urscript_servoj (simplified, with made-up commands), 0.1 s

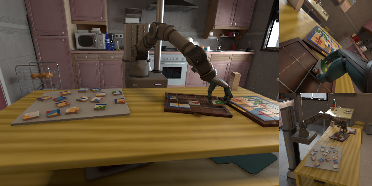R joints -19 53 -1 62 46 49 -81, 581 277 855, 2 5 -100, 30 95 5, 41, tips 12 11 105, 18 64 105, 3 65 105. Torso joints 489. Base. Camera 1129 -132 1095, -94 12 -33, 12 99 2
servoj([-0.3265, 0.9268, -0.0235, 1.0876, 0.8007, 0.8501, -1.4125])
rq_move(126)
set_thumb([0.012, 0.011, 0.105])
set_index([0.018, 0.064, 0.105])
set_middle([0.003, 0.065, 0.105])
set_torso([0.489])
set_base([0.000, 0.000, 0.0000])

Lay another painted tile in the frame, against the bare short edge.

servoj([-0.3195, 0.9245, -0.0113, 1.1139, 0.8146, 0.8183, -1.4369])
rq_move(172)
set_thumb([0.013, 0.016, 0.104])
set_index([0.018, 0.060, 0.105])
set_middle([0.003, 0.063, 0.105])
